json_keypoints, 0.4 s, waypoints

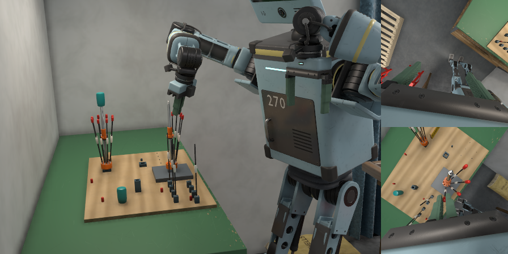R 391 -242 271, 10 -33 -94, -88 -47 7, 8. L 322 333 378, 0 0 -100, 0 -100 0, 110. Base. Camera 1141 1167 625, -48 -84 -25, -86 50 -4
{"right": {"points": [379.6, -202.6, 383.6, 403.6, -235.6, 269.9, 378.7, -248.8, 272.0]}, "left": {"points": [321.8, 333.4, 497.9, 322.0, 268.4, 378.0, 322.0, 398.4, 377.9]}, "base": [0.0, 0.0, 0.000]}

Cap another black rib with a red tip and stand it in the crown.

{"right": {"points": [379.2, -203.1, 375.8, 400.1, -237.4, 262.2, 382.2, -246.9, 263.6]}, "left": {"points": [321.8, 334.1, 497.5, 321.8, 269.1, 377.5, 321.8, 399.1, 377.4]}, "base": [-0.2, -0.1, 0.000]}
